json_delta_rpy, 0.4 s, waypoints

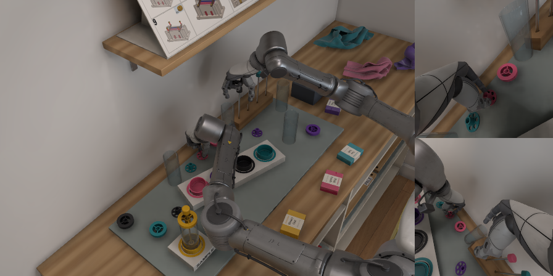R 760 -178 215, 0 -1 -100, 93 36 0, 43, tips 12 10 134, 17 91 135, 7 47 80, -11 43 71. L 815 -26 37, 0 0 -100, -94 34 0, 5, tips 16 -34 134, 17 -64 136, 7 -47 81, -11 -43 71. Base. Camera 92 701 1084, 50 -52 -69, -76 -64 -6

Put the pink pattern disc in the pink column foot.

{"right": {"position": {"x": 0.1, "y": -0.2, "z": -0.1}, "rotation": {"roll": -0.1, "pitch": 0.0, "yaw": 0.0}, "thumb": {"thumb_x": -0.2, "thumb_y": -0.2, "thumb_z": 0.0}, "index": {"index_x": 0.0, "index_y": 0.2, "index_z": 0.0}, "middle": {"middle_x": 0.0, "middle_y": -0.2, "middle_z": -0.1}, "ring": {"ring_x": 0.0, "ring_y": 0.0, "ring_z": 0.1}}, "left": {"position": {"x": 0.5, "y": 0.5, "z": 3.0}, "grip": 0.00, "thumb": {"thumb_x": 1.1, "thumb_y": -10.4, "thumb_z": -2.5}, "index": {"index_x": 1.6, "index_y": 11.5, "index_z": -3.6}, "middle": {"middle_x": 0.0, "middle_y": 0.0, "middle_z": -3.6}, "ring": {"ring_x": 0.0, "ring_y": 0.0, "ring_z": -2.5}}, "base": {"forward": 0.0, "left": -0.1, "turn_left": 0.0}}
